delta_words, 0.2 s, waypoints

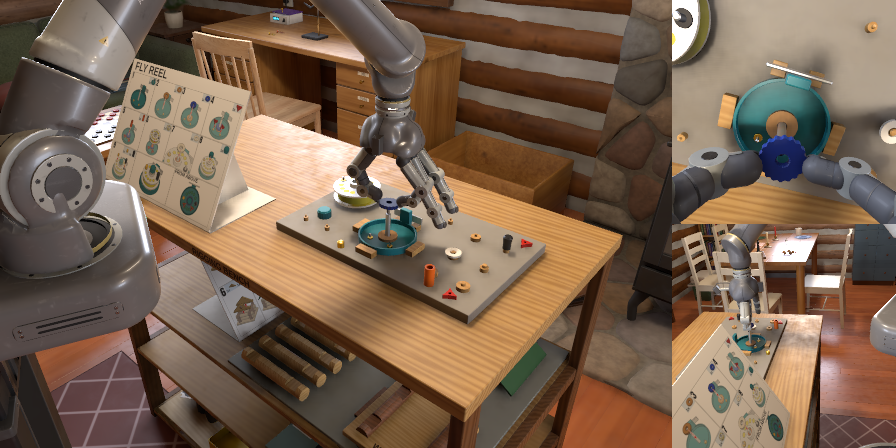R 88 524 951, 0 100 0, 87 0 -49, 30, tips 0 -29 158, 30 111 168, 0 24 160, -30 110 168. Base. Camera 629, -1 51 86, 100 2 0

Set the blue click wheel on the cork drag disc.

R left 1 down 9 tipaway 0 close 15t500502499i500500500m500497499r500500500 B500500500
